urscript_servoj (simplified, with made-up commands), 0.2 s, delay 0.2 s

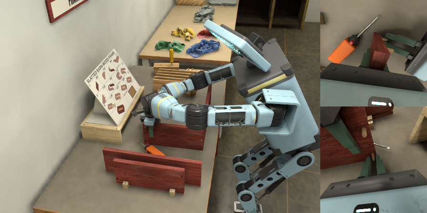R joints 95 8 -70 49 115 -50 -69, 660 67 37, 11 85 -51, 99 -13 0, 15. L joints 123 15 -104 63 -81 80 40, 629 109 71, 0 0 -100, -13 -99 0, 19. Torso joints 366. Base. Camera 431 1433 1117, 9 -83 -55, -100 -9 -3
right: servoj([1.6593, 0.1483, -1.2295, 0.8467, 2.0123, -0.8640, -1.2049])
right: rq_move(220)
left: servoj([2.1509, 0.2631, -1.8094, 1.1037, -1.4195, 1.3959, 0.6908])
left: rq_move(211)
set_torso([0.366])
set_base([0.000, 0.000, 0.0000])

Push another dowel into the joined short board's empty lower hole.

right: servoj([1.6532, 0.1937, -1.2232, 0.8997, 2.0064, -0.8697, -1.1891])
left: servoj([2.1500, 0.2691, -1.8064, 1.1136, -1.4193, 1.3880, 0.6826])
left: rq_move(254)
set_base([0.000, 0.000, -0.0001])
